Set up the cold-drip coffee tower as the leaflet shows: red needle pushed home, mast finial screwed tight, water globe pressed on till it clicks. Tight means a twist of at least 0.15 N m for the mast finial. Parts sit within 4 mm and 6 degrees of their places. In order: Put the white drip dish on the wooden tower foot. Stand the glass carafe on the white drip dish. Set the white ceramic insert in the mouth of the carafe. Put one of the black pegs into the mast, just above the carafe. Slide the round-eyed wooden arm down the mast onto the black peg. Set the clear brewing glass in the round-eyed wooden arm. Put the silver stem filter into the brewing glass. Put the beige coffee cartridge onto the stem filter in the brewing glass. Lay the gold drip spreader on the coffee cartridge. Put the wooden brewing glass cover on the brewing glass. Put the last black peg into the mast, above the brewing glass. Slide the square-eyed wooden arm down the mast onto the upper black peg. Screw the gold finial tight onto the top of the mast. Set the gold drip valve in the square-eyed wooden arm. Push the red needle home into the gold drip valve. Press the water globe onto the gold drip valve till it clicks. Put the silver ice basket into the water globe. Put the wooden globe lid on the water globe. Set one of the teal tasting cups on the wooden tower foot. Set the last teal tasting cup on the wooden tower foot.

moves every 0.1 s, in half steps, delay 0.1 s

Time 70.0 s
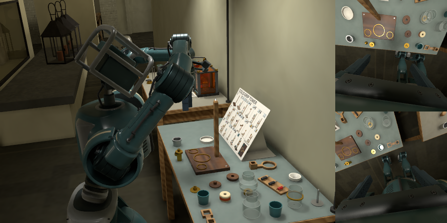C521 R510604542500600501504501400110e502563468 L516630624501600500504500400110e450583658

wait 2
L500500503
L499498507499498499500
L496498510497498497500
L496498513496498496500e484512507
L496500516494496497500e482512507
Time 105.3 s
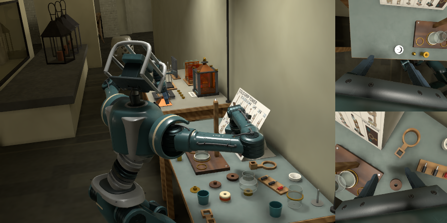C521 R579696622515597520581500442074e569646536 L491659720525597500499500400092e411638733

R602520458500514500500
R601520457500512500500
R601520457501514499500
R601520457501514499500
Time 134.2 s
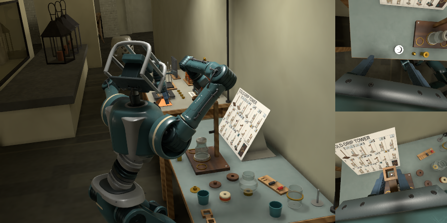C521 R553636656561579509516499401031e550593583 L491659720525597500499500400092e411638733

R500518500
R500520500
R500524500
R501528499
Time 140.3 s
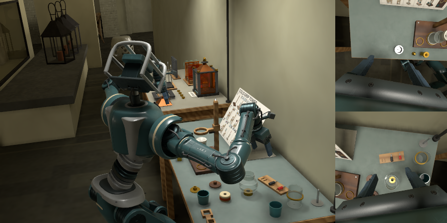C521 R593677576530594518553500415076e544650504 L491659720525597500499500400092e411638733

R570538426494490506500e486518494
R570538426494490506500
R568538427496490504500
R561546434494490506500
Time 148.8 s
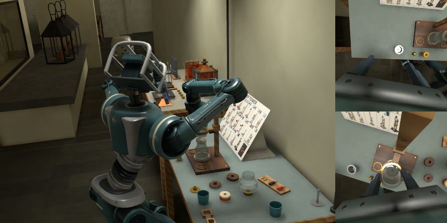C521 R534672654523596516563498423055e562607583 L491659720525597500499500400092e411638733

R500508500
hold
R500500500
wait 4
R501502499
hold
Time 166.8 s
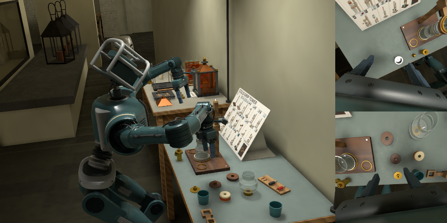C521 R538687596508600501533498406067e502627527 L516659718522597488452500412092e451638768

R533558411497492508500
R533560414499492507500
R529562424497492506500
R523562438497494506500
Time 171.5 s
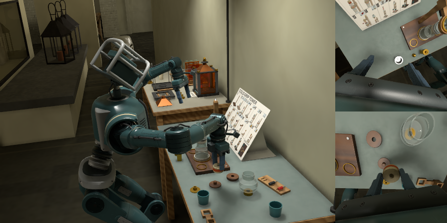C521 R545696586500600498542498409046e502631526 L516659718522597488452500412092e451638768

R484438583
R484440583e528458557
R485438585e525454562
R484438583e524460564
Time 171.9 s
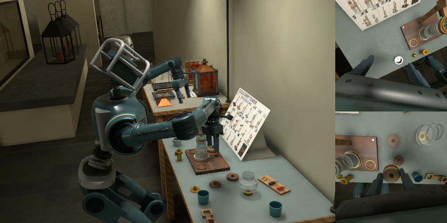C521 R541681607501600499542498409046e509623538 L516659718522597488452500412092e451638768

R484438583501498499500e521462567
R485438585e515460569
R485440585500500497500
R484442586
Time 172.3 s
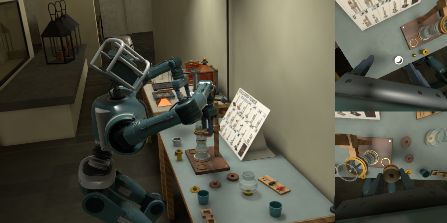C521 R538667625502600499542498409046e513615552 L516659718522597488452501412092e451638768

R484446589
R482454590
R484478586e501480581
R484502578501500499500e499490571
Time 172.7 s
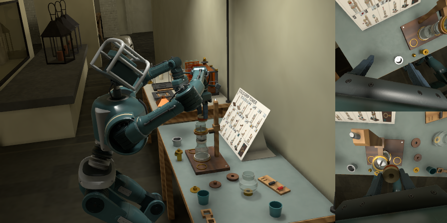C521 R534657645503600499542498409046e515608570 L516659718522597488452500412092e451638768

R491520551e504502544
R496528524
R500520506
hold
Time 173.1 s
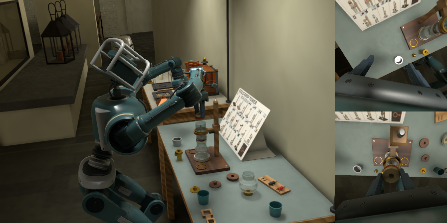C521 R532661654503600499542498409046e516608581 L516659718522597488452500412092e451638768

hold
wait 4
R500506497
R501514493
R501518493
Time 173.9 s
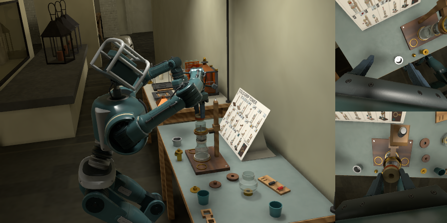C521 R532661654503600499542498409046e516608580 L516659718522597488452500412092e451638768

R503516494
R501514499499500501500
R501514499
R500514500
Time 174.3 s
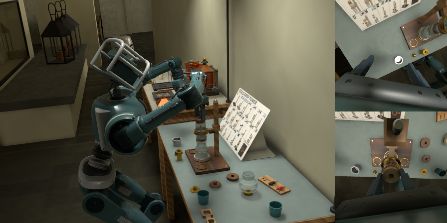C521 R533665653503600499542498409046e517610579 L516659718522597488452500412092e451638768

R500512500
R501512501
R501514501
hold
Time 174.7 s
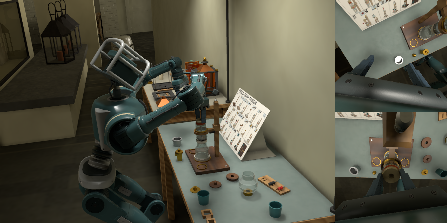C521 R533668653503600499542498409046e518611580 L516659718522597488452500412092e451638768

hold
hold
R500500500500500500510
hold
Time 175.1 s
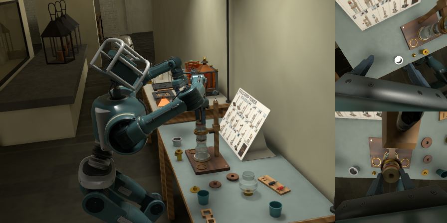C521 R533669653503600499542498409046e518612580 L516659718522597488452500412092e451638768

hold
hold
hold
hold
R500488500
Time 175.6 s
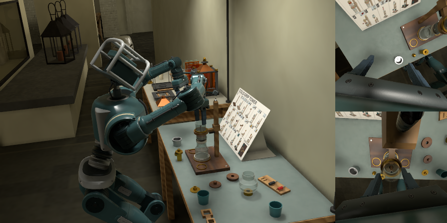C521 R533669653503600499542498409056e518612580 L516659718522597488452500412092e451638768

R500476500
R499482501
R500494500
hold
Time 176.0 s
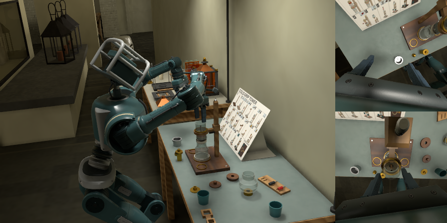C521 R533666653503600499542498409056e517611580 L516659718522597488452500412092e451638768

R500500500
hold
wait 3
R496494479
R490488456500500500482e490488456
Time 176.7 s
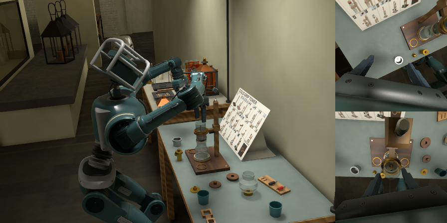C521 R533666652503600499542498409056e517611580 L516659718522597488452500412092e451638768

R486484432e485486433
R482486416e482492416
R480494405e478500406
R478504401500500503500
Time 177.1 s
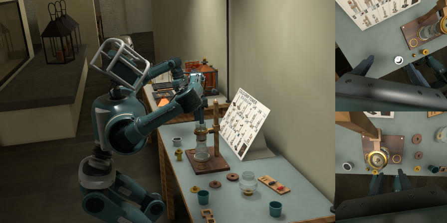C521 R529663637503600499542498409038e515609566 L516659718522597488452500412092e451638768

R478520404
R480536408
R481552415
R484564423499500501500e474538430
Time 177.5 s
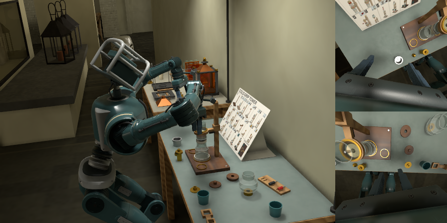C521 R525668616502600499542499409038e509613546 L516659718522597488452500412092e451638768

R485576433e475540440
R486582440500500503500e478544449
R488584445
R486584446
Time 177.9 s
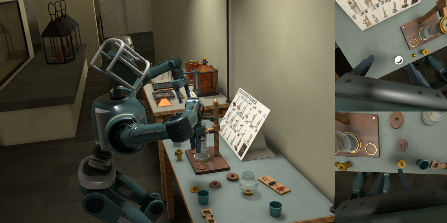C521 R522685602500600499542499409038e504622531 L516659718522597488452500412092e451638768

R486584446499500501500
R488584448
R492580458
R493574467
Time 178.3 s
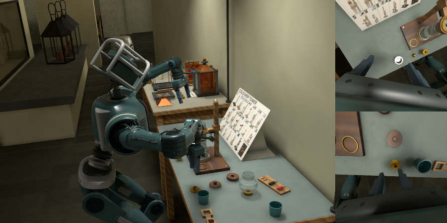C521 R519704591499600499542499409038e498633522 L516659718522597488452500412092e451638768

R496556482e493518490
R497538491
R500520497500502500500
hold
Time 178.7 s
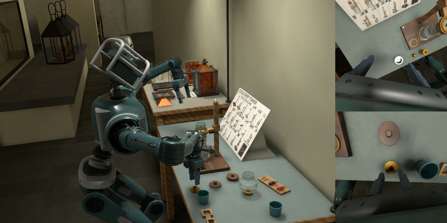C521 R518715587499600499542499409038e496638519 L516659718522597488452500412092e451638768

hold
hold
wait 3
R501516501
R501532501500498500500
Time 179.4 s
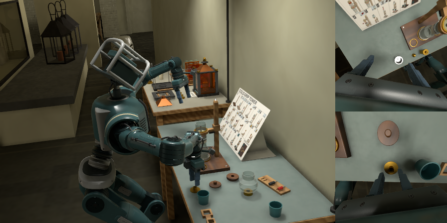C521 R518715587500600499542499409038e496639519 L516659718522597488452500412092e451638768

R500534500
R500524500
R500512500
hold
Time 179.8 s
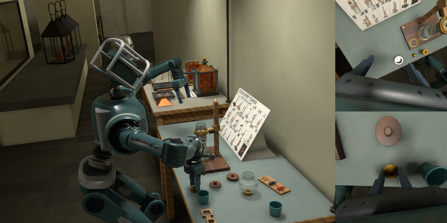C521 R518721587499600499542499409038e498641520 L516659718522597488452500412092e451638768

hold
R500500500500500500462
hold
hold
hold
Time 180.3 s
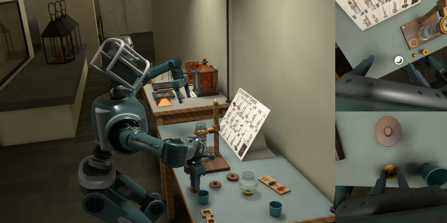C521 R518722587500600499542499409025e498641520 L516659718522597488452500412092e451638768

hold
hold
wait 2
R500480503
R501458504
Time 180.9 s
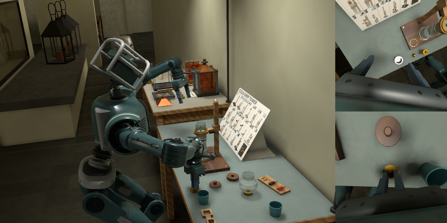C521 R518722587500600499542499409016e498641520 L516659718522597488452500412092e451638768

R501446510
R503440517e503468506
R507426530
R510416541
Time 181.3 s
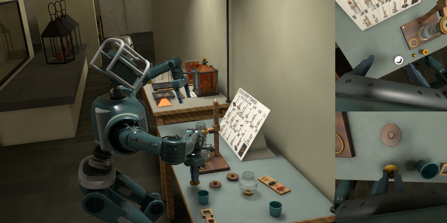C521 R519711589500600499542499409016e498637521 L516659718522597488452500412092e451638768

R511412548
R511410551499500499500
R512410552
R512412552501500499500e519448548
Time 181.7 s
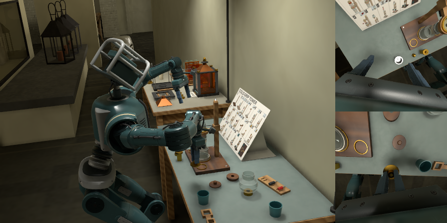C521 R521692599500600498542499409016e503628528 L516659718522597488452500412092e451638768

R512414555e517446551
R514414560
R514420565
R516428571499500499500
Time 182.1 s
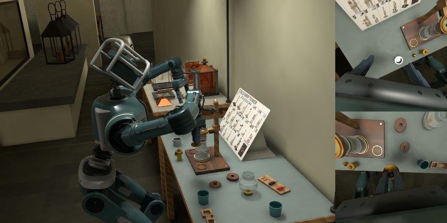C521 R524673612501600499542499409016e507617539 L516659718522597488452501412092e451638768

R519438579500500497500
R520452589e518464586
R520472595
R522488599
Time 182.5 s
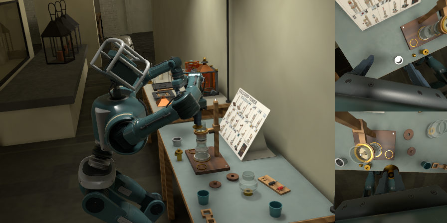C521 R528659629502600499542498409016e511608556 L516659718522597488452501412092e451638768

R520504595500502497500
R519516585
R512526555501500499500
R507530527
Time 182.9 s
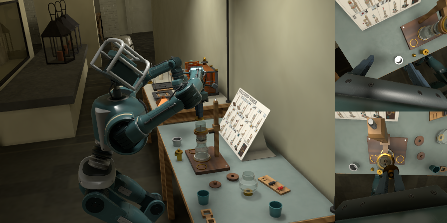C521 R532659649503600498541497409016e515607576 L516659718522597488452501412092e451638768

R503520509e500502506
hold
hold
hold
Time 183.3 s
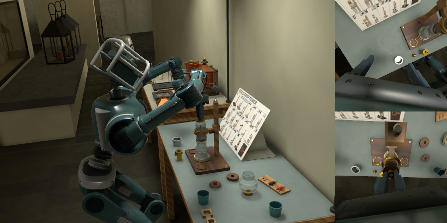C521 R532663653503600499542498409016e516609580 L516659718522597488452500412092e451638768

hold
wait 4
R501508501
R501516501
R500518500
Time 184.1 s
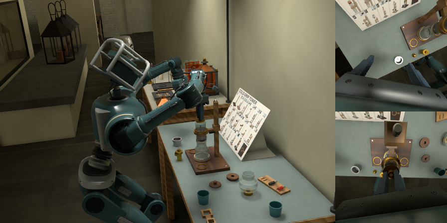C521 R533664653503600499542498409016e516609580 L516659718522597488452500412092e451638768

R500516500
R501516499
R501516499
R500520500
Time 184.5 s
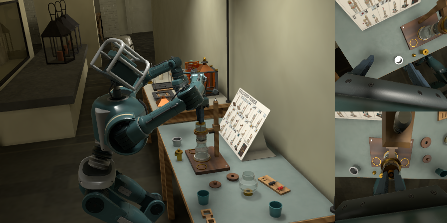C521 R533667652503600499542498409016e517610580 L516659718522597488452500412092e451638768

R500526500
R500528500
R501526499
R501522501
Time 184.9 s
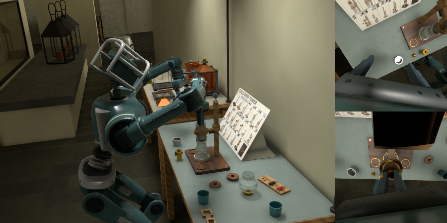C521 R533673652503600499542497409016e518613579 L516659718522597488452500412092e451638768

R501516501
R500508500
hold
hold
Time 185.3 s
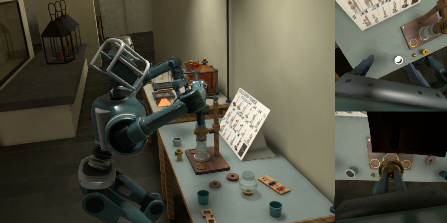C521 R533676652503600499542498409016e519614580 L516659718522597488452500412092e451638768

hold
R500500500500500500510
R500500500500500500505
hold
hold
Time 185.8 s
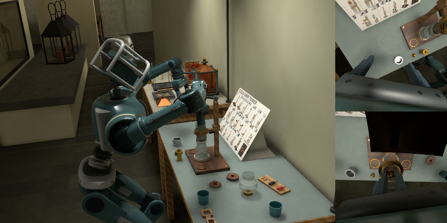C521 R533676652503600499542498409021e519614579 L516659718522597488452500412092e451638768

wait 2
R500478500
R500458500
R500450500e487474501
R500458500
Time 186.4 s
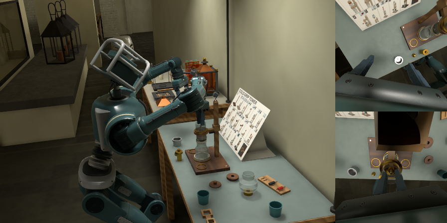C521 R533670652503600499542498409021e518613579 L516659718522597488452500412092e451638768

R500474500
hold
hold
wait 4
R499494479501498499500
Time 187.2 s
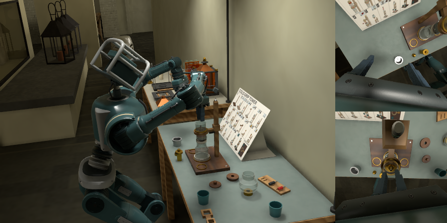C521 R533666652503600499542498409021e517610580 L516659718522597488452500412092e451638768

R499488453501496496540
R503486426503492494540
R511492411504490493540e484502404
R522510405506490492540e481512398
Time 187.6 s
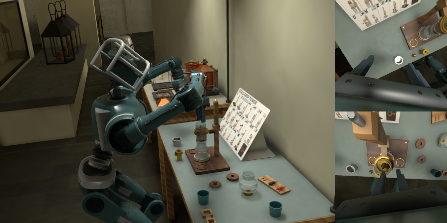C521 R533664643505600500545498411033e516609570 L516659718522597488452500412092e451638768

R530530408506488492536
R539550423506488492500
R547564437504490493500
R551576452504490493500
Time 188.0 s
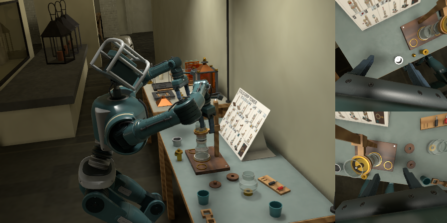C521 R540669624512599506552499415069e512615549 L516659718522597488452500412092e451638768

R554582461504490493500e499544467
R554582466504492493500
R555582468504492493500
R553584468504492493500
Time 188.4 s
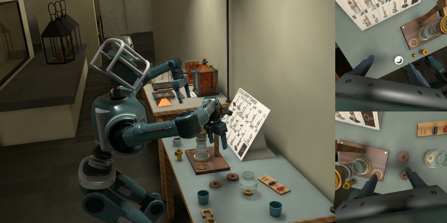C521 R551687615516598510558499419078e512625541 L516659718522597488452500412092e451638768

R551584469506492494500
R545580475506492494500e503536492
R536574479504494496500
R521560487
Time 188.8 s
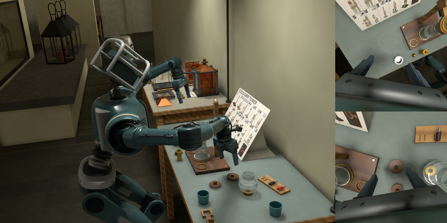C521 R562705608518597515563500422078e513635538 L516659718522597488452500412092e451638768

R509542494
R503520500
hold
hold
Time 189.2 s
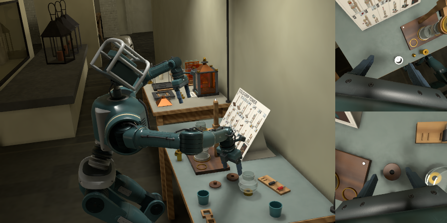C521 R564715607519597516564500423078e514640538 L516659718522597488452500412092e451638768

hold
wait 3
R499522499
R499542499
R499544499
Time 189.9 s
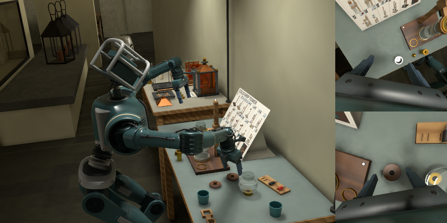C521 R565716607519597516564500423078e514641538 L516659718522597488452500412092e451638768

R501532499
R500518500
hold
hold
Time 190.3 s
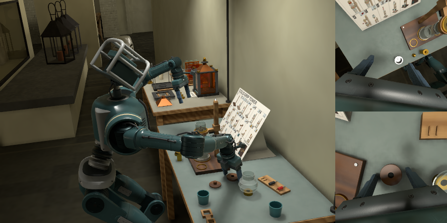C521 R564723606519597516564500423078e515644539 L516659718522597488452500412092e451638768

R499500499499500499460
R500500500499500499460
R500500500500500500460
R500500500500500500460
